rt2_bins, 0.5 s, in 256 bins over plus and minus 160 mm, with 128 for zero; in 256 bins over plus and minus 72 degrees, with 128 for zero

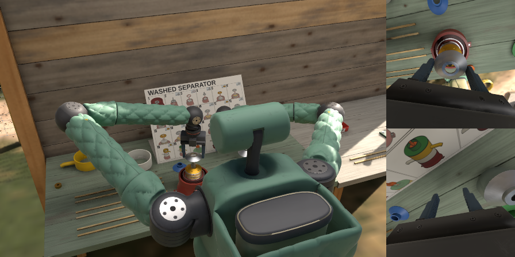R 782 -225 70, 0 1 -100, -30 -95 -1, 58. L 609 -2 203, 0 1 -100, -39 -92 -1, 77. Base. Camera -656 407 1199, 80 -26 -54, -32 -95 -2

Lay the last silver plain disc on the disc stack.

0 128 128 128 128 128 128 121 128 128 121 128 128 128 102 128 128 128
